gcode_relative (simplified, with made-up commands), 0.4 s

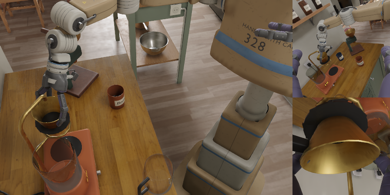R 623 -472 244, 53 7 -85, -2 100 8, 80, tips 0 -51 146, 0 46 147. L 278 -14 562, 8 -99 -15, -93 -2 -37, 126, tips 0 75 146, 0 -74 147. Camera 845 75 897, -53 -40 -75, -61 79 0

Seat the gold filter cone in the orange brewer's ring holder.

T1 G91 G1 X2.3 Y1.4 Z-21.0 A3.4 B1.4 C0.1 S65.6
T2 G91 G1 X0.4 Y0.9 Z-0.1
